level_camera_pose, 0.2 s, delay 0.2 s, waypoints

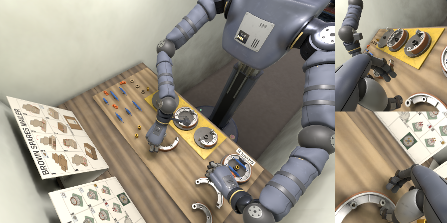R -18 746 297, 0 100 0, -49 0 -87, 36, tips 15 21 124, 24 72 125, 7 73 126, -10 41 66, -21 39 59. L 203 655 133, -17 97 17, 24 21 -95, 36, tips 15 -21 124, 23 -72 125, 6 -72 126, -10 -40 66, -22 -39 59. Base. Camera 800, 3 83 55, 100 -3 0
R496686324500600500451500413036t500500500i500500500m500500500r500500500l500500500 L551664283483597517524521405036t500500500i500500500m500500500r500500500l500500500 B500500500

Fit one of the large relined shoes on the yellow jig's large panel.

R496693325500600500450500413036t500499500l501500499
